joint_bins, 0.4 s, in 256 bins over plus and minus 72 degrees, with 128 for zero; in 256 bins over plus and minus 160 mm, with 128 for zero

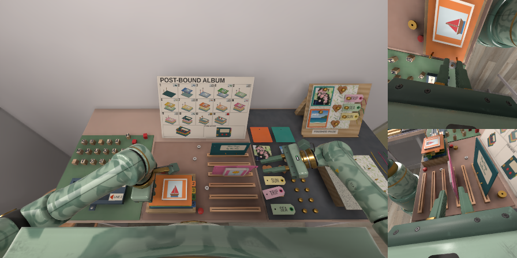R joints 2 41 -9 84 132 -98 -71, 344 -269 903, 1 87 -50, 100 1 4, 26. L joints 18 32 -54 130 87 -141 31, 253 138 925, 0 1 -100, -100 -1 0, 15. Torso joints 446. Base. Head 0 54. Camera 107 0 1473, 58 0 -81, 0 -100 0

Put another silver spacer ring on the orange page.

128 128 128 128 128 128 128 60 124 131 128 132 124 131 127 0 128 128 128 128 128 128
